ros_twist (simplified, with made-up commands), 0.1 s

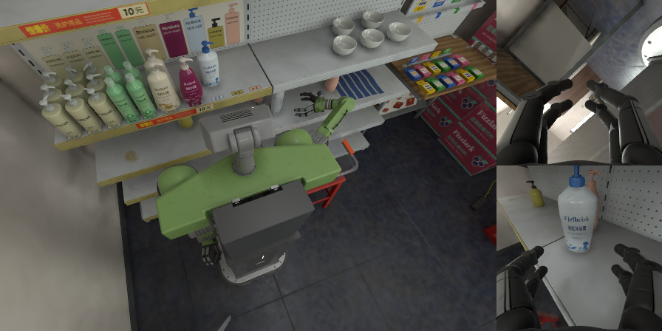R 524 -520 831, 62 69 -37, 75 -66 1, 107, tips 18 -62 146, 18 61 147, -18 61 146, -18 -62 147. L -67 234 452, -97 14 -19, 4 -71 -71, 20, tips 18 18 146, 18 -18 147, -18 -18 147, -18 18 147. Base. Camera -268 96 1863, 44 -16 -88, -35 -94 0

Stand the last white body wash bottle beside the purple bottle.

right_twist: {linear: {x: 0.000, y: 0.000, z: 0.000}, angular: {x: 0.00, y: 0.00, z: 0.00}}
right_gripper: {position: 0.107}
right_thumb: {thumb_x: 0.000, thumb_y: 0.000, thumb_z: 0.000}
right_index: {index_x: 0.000, index_y: 0.000, index_z: 0.000}
right_middle: {middle_x: 0.000, middle_y: 0.000, middle_z: 0.000}
right_ring: {ring_x: 0.000, ring_y: 0.000, ring_z: 0.000}
left_twist: {linear: {x: 0.000, y: 0.000, z: 0.000}, angular: {x: 0.00, y: 0.00, z: 0.00}}
left_gripper: {position: 0.019}
left_thumb: {thumb_x: 0.000, thumb_y: 0.000, thumb_z: 0.000}
left_index: {index_x: 0.000, index_y: 0.000, index_z: 0.000}
left_middle: {middle_x: 0.000, middle_y: 0.000, middle_z: 0.000}
left_ring: {ring_x: 0.000, ring_y: 0.000, ring_z: 0.000}
cmd_vel: {linear: {x: 0.000, y: 0.000}, angular: {z: 0.00}}
